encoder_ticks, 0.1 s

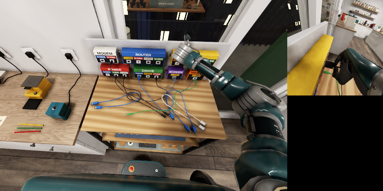R joints 62 36 -69 84 19 -113 137, 627 -292 178, 36 -22 -91, -15 -97 17, 0, tips 14 38 107, 19 53 109, 7 46 62, -10 43 55, -22 42 51. Torso joints 758. Base. Head 3 57. Camera 115 0 666, 54 3 -84, 5 -100 0
2756,2459,1263,2999,2269,763,3602,0,14,38,107,19,53,109,7,46,62,-10,43,55,-22,42,51,758,0,0,2048,2081,2700

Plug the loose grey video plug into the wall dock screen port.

2759,2458,1266,3000,2266,767,3601,0,20,53,98,22,38,99,7,45,63,-10,43,56,-21,42,51,758,0,0,2048,2079,2700
